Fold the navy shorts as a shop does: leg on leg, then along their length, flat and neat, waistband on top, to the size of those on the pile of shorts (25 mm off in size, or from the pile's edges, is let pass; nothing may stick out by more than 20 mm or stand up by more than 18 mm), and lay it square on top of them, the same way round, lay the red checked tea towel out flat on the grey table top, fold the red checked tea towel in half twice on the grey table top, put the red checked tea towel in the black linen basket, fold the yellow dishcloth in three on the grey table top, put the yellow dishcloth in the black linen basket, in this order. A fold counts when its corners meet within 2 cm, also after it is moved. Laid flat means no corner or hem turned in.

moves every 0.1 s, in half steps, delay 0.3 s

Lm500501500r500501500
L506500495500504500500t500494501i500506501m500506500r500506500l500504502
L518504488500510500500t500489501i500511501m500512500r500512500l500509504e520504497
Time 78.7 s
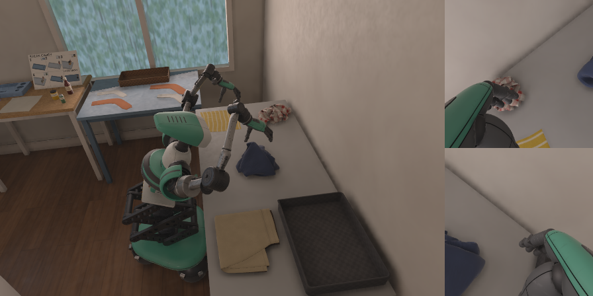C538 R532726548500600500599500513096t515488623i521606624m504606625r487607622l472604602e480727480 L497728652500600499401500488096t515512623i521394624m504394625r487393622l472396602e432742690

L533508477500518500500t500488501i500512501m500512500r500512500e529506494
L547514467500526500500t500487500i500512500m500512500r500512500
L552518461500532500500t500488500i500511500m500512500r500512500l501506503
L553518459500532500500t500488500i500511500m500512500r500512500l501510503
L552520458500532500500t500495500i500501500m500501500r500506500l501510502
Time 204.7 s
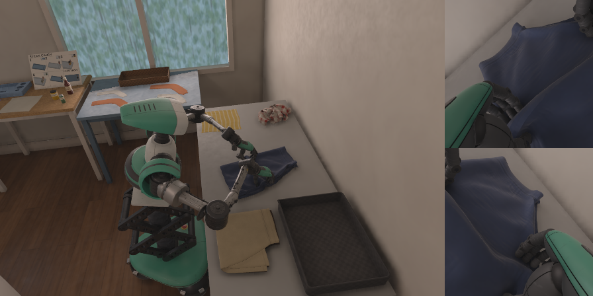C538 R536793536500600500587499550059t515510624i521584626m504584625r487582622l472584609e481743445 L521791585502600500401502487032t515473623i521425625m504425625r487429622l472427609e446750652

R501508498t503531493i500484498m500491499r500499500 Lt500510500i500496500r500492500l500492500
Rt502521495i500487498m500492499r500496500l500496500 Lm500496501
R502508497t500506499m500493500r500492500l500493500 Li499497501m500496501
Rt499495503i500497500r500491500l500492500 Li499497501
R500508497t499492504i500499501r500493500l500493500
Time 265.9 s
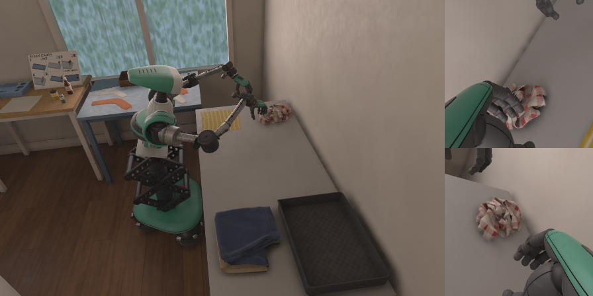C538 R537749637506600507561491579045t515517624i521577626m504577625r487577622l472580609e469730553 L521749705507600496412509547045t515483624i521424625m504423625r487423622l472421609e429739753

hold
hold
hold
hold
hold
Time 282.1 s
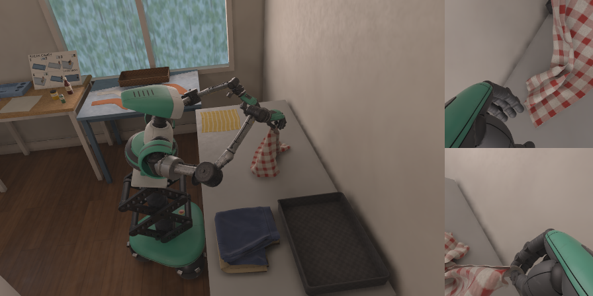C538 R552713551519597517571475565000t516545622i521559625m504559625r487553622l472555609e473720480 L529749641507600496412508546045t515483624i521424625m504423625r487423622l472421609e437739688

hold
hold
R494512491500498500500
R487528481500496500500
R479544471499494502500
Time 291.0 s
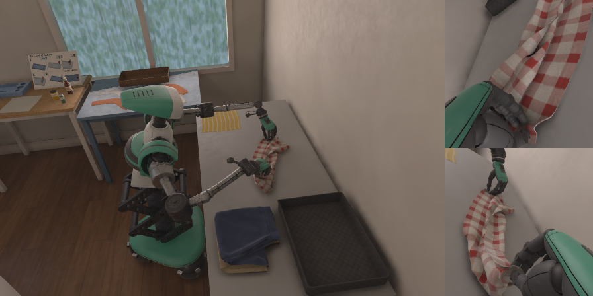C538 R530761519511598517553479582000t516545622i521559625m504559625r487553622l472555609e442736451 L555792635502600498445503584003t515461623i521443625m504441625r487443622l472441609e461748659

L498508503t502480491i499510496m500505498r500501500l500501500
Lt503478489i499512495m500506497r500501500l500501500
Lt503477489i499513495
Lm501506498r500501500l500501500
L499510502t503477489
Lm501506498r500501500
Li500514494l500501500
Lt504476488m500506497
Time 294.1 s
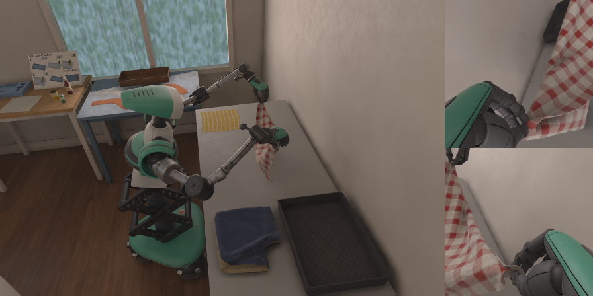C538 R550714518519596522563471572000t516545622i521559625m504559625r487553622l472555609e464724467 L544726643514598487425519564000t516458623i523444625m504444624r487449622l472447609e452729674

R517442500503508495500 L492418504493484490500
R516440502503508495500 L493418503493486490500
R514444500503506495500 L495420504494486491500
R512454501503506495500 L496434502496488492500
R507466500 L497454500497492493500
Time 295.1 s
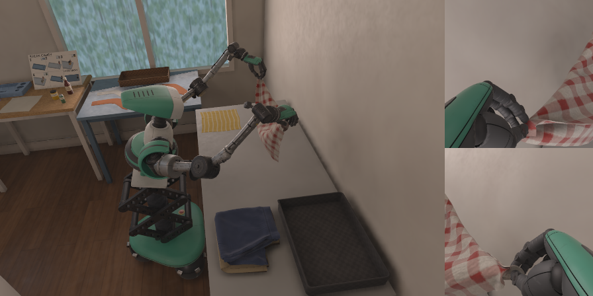C538 R558688519527593525569463562000t516545621i521559625m504559625r487553622l472555609e470709481 L542689644532593483417536543000t516457623i523443625m504444624r487449622l472447609e451714672

hold
L499498502
hold
hold
hold
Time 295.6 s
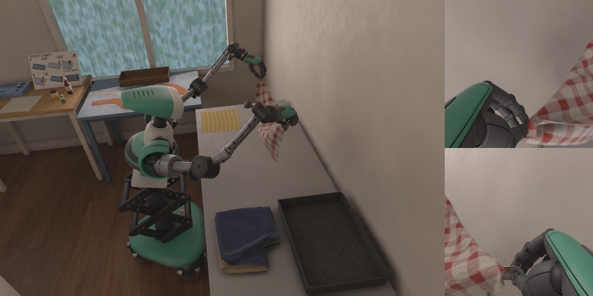C538 R558687519528593525568462563000t516545621i521559625m504559625r487553622l472555609e470709481 L542689644532593483417536543000t516457623i523443625m504444624r487449622l472447609e451714672

hold
hold
hold
hold
hold
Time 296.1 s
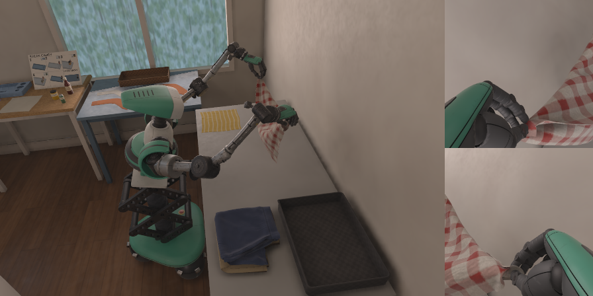C538 R558688519528593525568463563000t516545621i521559625m504559625r487553622l472555609e470709481 L542689645532593483417536543000t516457623i523443625m504444624r487449622l472447609e451714672

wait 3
R483504500e491504479 L484502501
R463508501499500502500 L467506501500500503500
R440512502498500503500 L446510504502500504500
R424520503497500505500 L433518504504500505500
R422526503495500507500 L428522505504500505500
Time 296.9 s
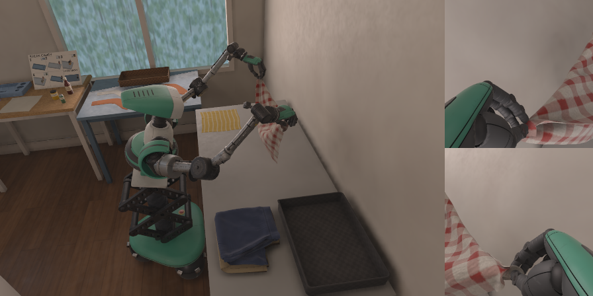C538 R556688519528593525569463563000t516545621i521559625m504559625r487553622l472555609e470710479 L540689645532593483417536543000t516457623i523443625m504444624r487449622l472447609e451714673

R423532505494500508500 L426528504503502507500
R426536504494500508500 L426534504504502508500
R430542502495500507500 L428538505504500508500
R437546502495500507500 L429544504503500510500
R446550504494500508500 L433548502503500510500e445524537
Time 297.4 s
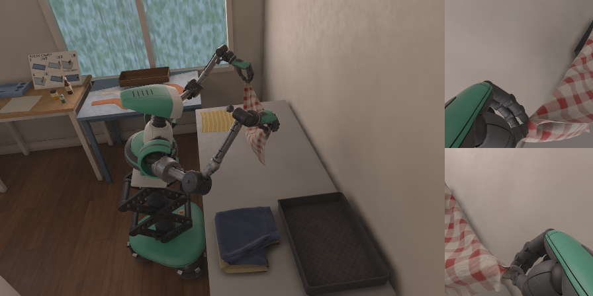C538 R537695519524595521570469564000t516545622i521559625m504559625r487553622l472555609e462717466 L522695646528595486416531544000t516457623i523443625m504444624r487449622l472447609e442721683

R456554503494500508500e461514472 L437552502503500510500e437520537
R464558502494502508500e458510473 L442558503503498510500
R470558501494502508500 L448560500503496510500
R474568502496502509500 L456566500504496508500
R490574503 L477574501
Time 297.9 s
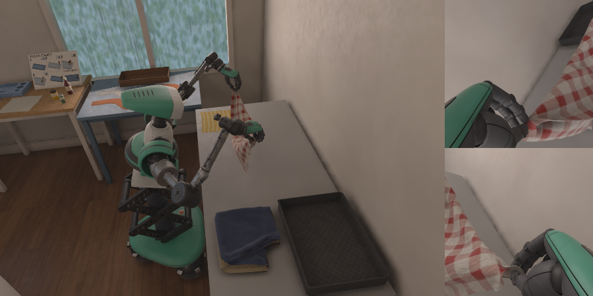C538 R522708520519597515573476564000t516545622i521559625m504559625r487553622l472555609e451724456 L504708646521597490414524544000t516457623i523443625m504444625r487449622l472447609e427728693

R509576504500502500500 L502578504500500500500
R531572505502502497500 L524574507497500498500
R547566506503502495500 L540566509496500495500
R559558507505500493500 L550558509497500493500
R564552506505500493500 L553554508497500493500
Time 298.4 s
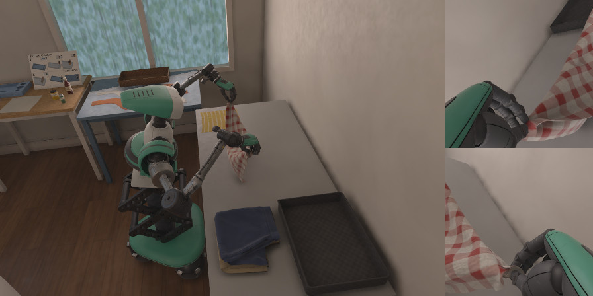C538 R520727520515598513575480563000t516545622i521559625m504559625r487553622l472555609e442728451 L498727647518598492412520543000t516457623i523443625m504444625r487449622l472447609e411732699

R566550507505500493500 L556552508496500495500
R566548507503500495500 L559548507497500493500
R567548508503500495500e530512516 L559548507497500493500
R567548508505502493500 L557548509497500493500
R564548506505502493500 L557550509497500493500
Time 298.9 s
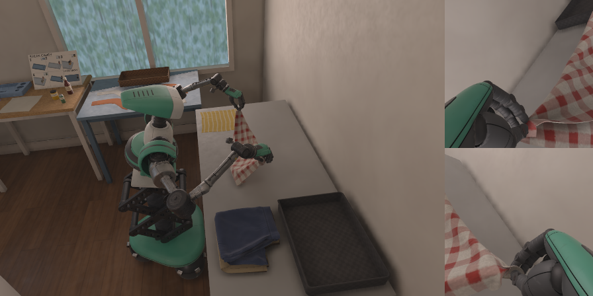C538 R537744523520596517573474563000t516545622i521559625m504559625r487553622l472555609e447733453 L514744649523597489413526542000t516457623i523443625m504444625r487449622l472447609e412737698

R561550507505500493500 L556552508497500493500
R561552507506500492500 L554552506496500492500
R561554507506500492500 L555552505496500492500e522520489
R561552507506502492500 L557552506497498490500e526520487
R561552507507502490500 L556550508497498490500i497516494
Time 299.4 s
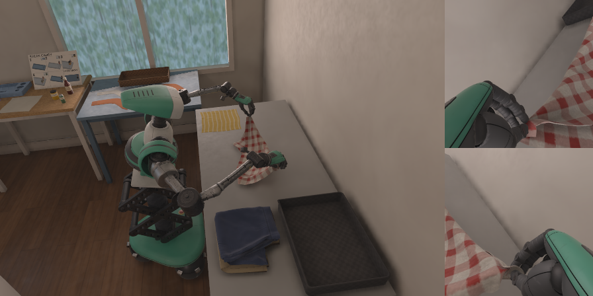C538 R555757525525594521572467561000t516545621i521559625m504559625r487553622l472555609e455738459 L530757652529595486415532541000t516457623i523443625m504444625r487449622l472447609e420744695

R563552505507502490500 L556550508496500492500
R563552505506500492500e534524539 L557550506497500493500
R564550506506500492500 L557550506499500492500
R564550506506502492500 L559550507497500490500t504475488r500501500
R564552506506502492500 L560548508496500492500
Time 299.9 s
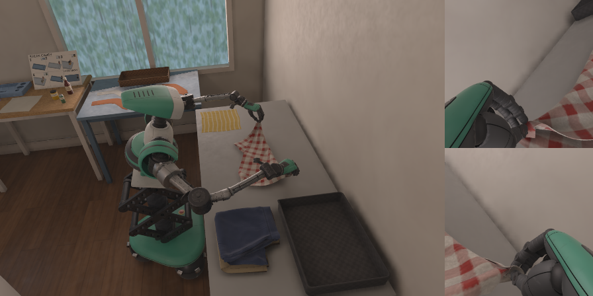C538 R572772528531591527570459559000t516545621i521559625m504559625r487553622l472555609e464745468 L545771653535592483417539540000t515458623i521444625m504444624r487449622l472447609e429751690

R561548507504502491500 L559544507496498492500m501508497
R551540504504500491500 L548536505497498493500
R537528504 L534526504499500494500i499517493
R518514503502502497500 L518510503l500501500
R504502501501502498500 L504502501
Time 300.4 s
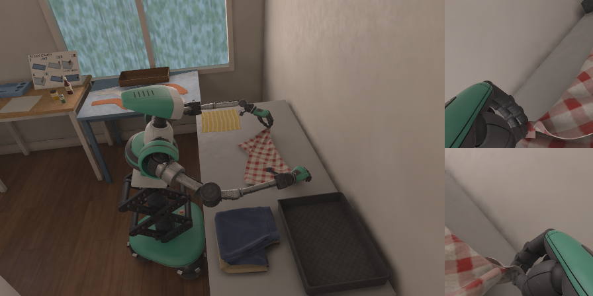C538 R587784530537588531567452557000t516545621i521559625m504559625r487553622l472555609e472752481 L560783655541589480420545538000t515458623i521443626m504444625r487449622l472447609e437757682

hold
hold
hold
R501498498t502517492i500486495m500492497r500501500l500501500
R502498497t501506497i500492497m500496498r500503500l500503500
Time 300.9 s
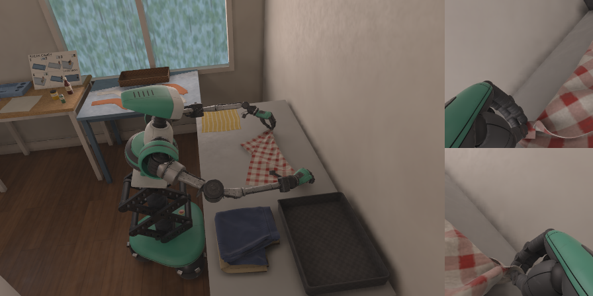C538 R590787530538586532566450556000t516545621i521559625m504559625r487553622l472555609e475754488 L563786656542588480420547538000t515458623i520443625m504444625r487450622l472448609e441759678

R503496495t500488502i500504499m500505499r500507499l500510500
R503494495t499479503i499511500m500511500r501511500l500515500
R505494493t500477503i500513501m500512501r501509500
R503494492t500487501i500508501m500507500r500510500l501507500
R502494494t500496500i500502500m500501500
R502492494t500501500
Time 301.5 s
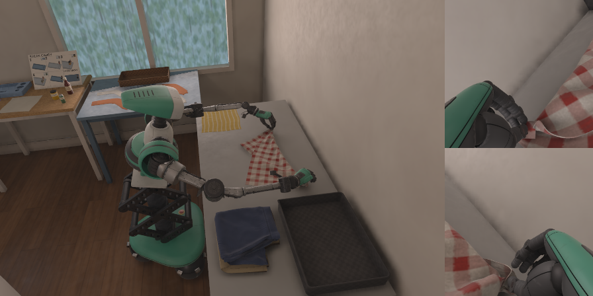C538 R591786529538586532566450556020t515531624i521566625m504566625r488562621l472568609e476753489 L563786656542588480420547538000t515458623i520443625m504444625r487450622l472448609e441759678

R502494494l500501500
R501494496
hold
hold
hold
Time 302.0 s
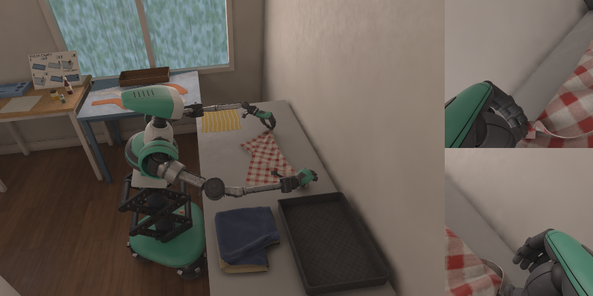C538 R592785527538586532566450556031t515524624i521570625m504570626r488570621l473572609e476752490 L563786656542588480420547538000t515458623i520443625m504444625r487450622l472448609e441759678

R499482494498500503500
R496462488494500505500
R484440484490500510500
R470430486487500515500e492452463
R448440498486500517500e477456442
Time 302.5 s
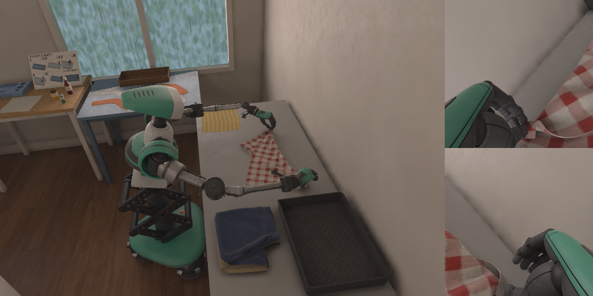C538 R592783526537587531567451556031t515524625i521570625m504570626r488570621l473572609e476751490 L563786656542588480420547538000t515458623i520443625m504444625r487450622l472448609e441759678

R427460510488500516500e464468430
R414480518491502516500e458478431
R413482522491502513500e457482443
R411486525491502513500e462484453
R411488525491500513500e463486459
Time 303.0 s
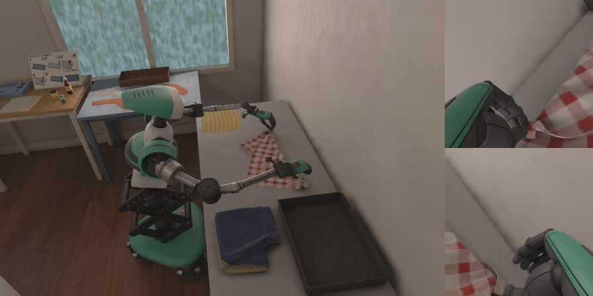C538 R577769525525595520573469560031t515524625i521570625m504570626r488570621l473572609e470740474 L563786656542588479420547538000t515458623i520443625m504444625r487450622l472448609e441759678

R413494527492500514500e468486465
R413498527492500514500
R414506528491500513500
R414514528492500511500
R416524529494500513500
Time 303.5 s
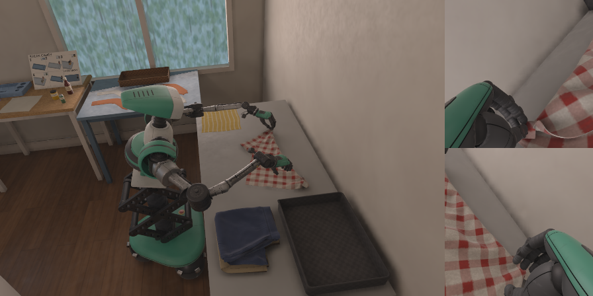C538 R553767531514598511577482561031t515524625i521570625m504570626r488570621l473572609e460736463 L563786656542588479420547538000t515458623i520443625m504444625r487450622l472448609e441759678

R420532530495500511500
R425538530493500510500
R429540528493500510500
R442536523494500508500
R460528516
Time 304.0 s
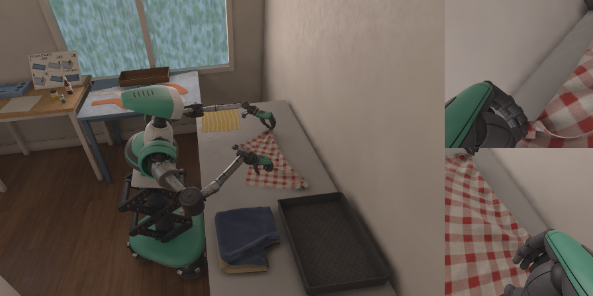C538 R531773538506600504579493561031t515524625i521570625m504570626r488570621l473572609e454737458 L563786656542588480420547538000t515458623i520443625m504444625r487450622l472448609e441759678

R479516509498500503500
hold
hold
hold
R498506499
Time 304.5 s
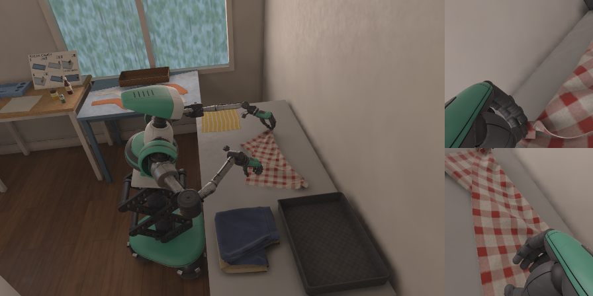C538 R522780541502600500579498561031t515524625i521570625m504570626r488570621l473572609e453738457 L563785656542588480420547538000t515458623i520443625m504444625r487450622l472448609e441759678

R497516500
R496526499502500501500
R494532498e493500495
R494536498
R493536500501502498500
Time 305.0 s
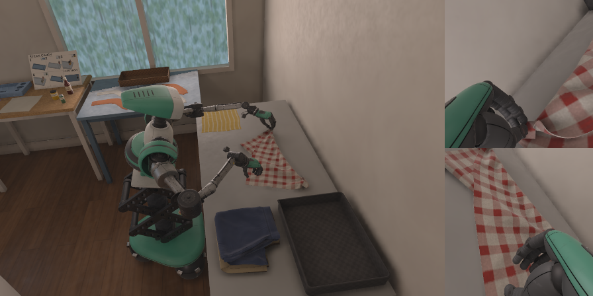C538 R521783541501600501579499561031t515524625i521570625m504570626r488570621l473572609e452739457 L563786656542588480420547538000t515458623i520443625m504444625r487450622l472448609e441759678

R494530498
R496520499
R498510499
hold
hold
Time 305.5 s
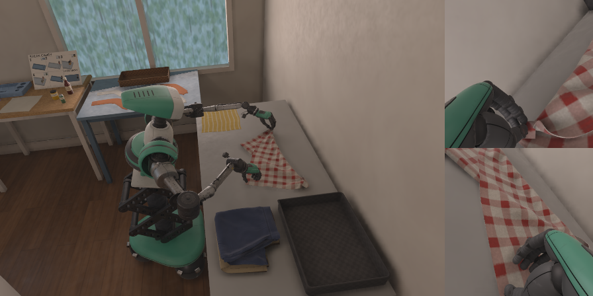C538 R520791541502600502580498560031t515524625i521570625m504570626r488570621l473572609e451740456 L563786656542588480420547538000t515458623i520443625m504444625r487450622l472448609e441759678

hold
R499500502
R499504502
R500506500
R500506500
R500506500
R500506500
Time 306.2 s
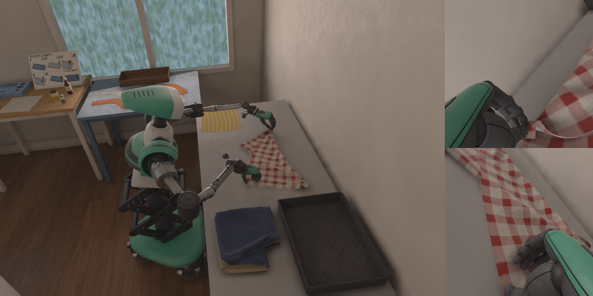C538 R520792541502600502580498560031t515524625i521570625m504570626r488570621l473572609e451740456 L563786656542588480420547538000t515458623i520443625m504444625r487450622l472448609e441759678

R498506499
hold
R500508500
hold
R501506498t500502500m500499500r500496500l500496500
Rt501507499i500497500m500498500r500494500l500494500
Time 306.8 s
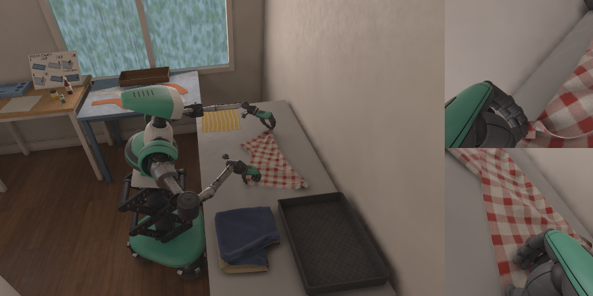C538 R520793541502600502580498560031t515524624i521570625m504570626r488570621l473572609e451740456 L563785656542588480421547538000t515458623i520443625m504444625r487450622l472448609e441759678

Rt500503500i500496500m500497500r500498500l500497500
Rt501508498i500496499m500497499r500497500l500497500
R498504499t500500501i500499500m500499499r500501500l500501500
Rt500504499i500498499m500498499r500497500l500497500
R500504500t501510497i500495499m500497499r500497500l500497500
Rt500498501i500501501m500501501r500499500l500499500
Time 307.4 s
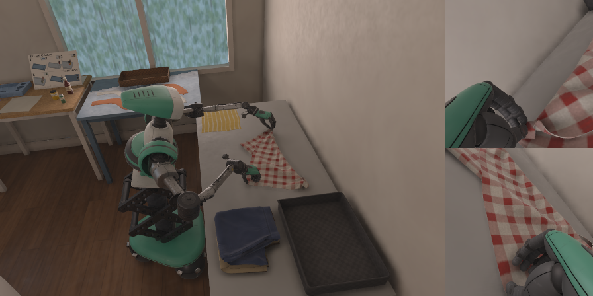C538 R520793541501600501580498560021t515530623i521566625m504566625r488565621l472567609e451740456 L563786656542588480420547538000t515458623i520443625m504444625r487450622l472448609e441759678

Rt501504499i500499500m500500501r500499500l500499500
R501504498t501510498i500495499m500498500r500499500l500499500
Rt501512496i500493498m500496499r500498500l500498500
Rt500507498i500496499r500498500l500498500
R498504499t500499501r500497500l500497500
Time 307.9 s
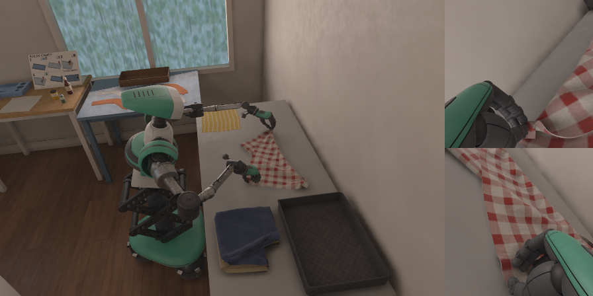C538 R520793541502600502580498560014t516535622i521564625m504565625r488563621l472565609e451740456 L563785656542588480420547538000t515458623i520443625m504444625r487450622l472448609e441759678

R498504499t499484505i500507503m500504502r500504500l500504500
R498506499t499487504i500505502m500502502r500503500l500503500
Rt499488503i500505502
Rt499494502i500503501m500502501r500496500l500496500
Rt500501500i500498500m500501500r500494500l500494500
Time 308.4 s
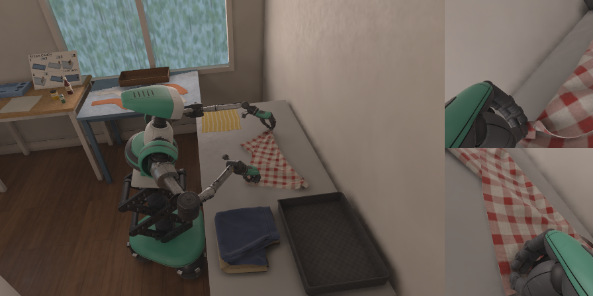C538 R520794541502600502580497560008t516539622i521560625m504562624r488564621l472566609e451741456 L563785656542588480421547538000t515458623i520443625m504444625r487450622l472448609e441759678

Rt501507498i500495498m500499499
R500506497t501510497i500494498m500498499
Rt502515494i500491497m500496499
Rt502516493i500491497m500495499
R498504499t502514493i499491497m500495499r500499500l500499500
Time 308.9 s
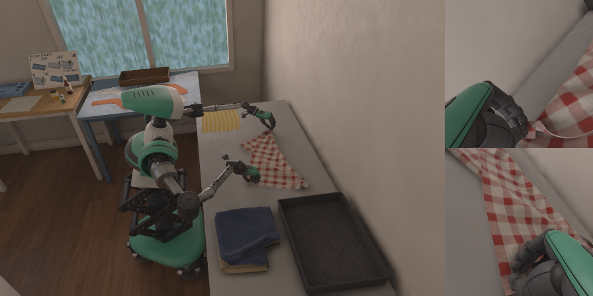C538 R520794541502600502580497560003t516542621i521558624m504561624r488558621l472560609e451741456 L563786656542588480420547538000t515458623i520443625m504444625r487450622l472448609e441759678

R498506499t502513494i499490497
R500500500500500500500t499487506i500501502m500501503r500501500l500501500
Rt500497502i500499500m500502501r500498500l501499500
Rt502510496i500493497m500498499r500497500l501497500
Rt503523489i499488495m500494498r500496500l500496500
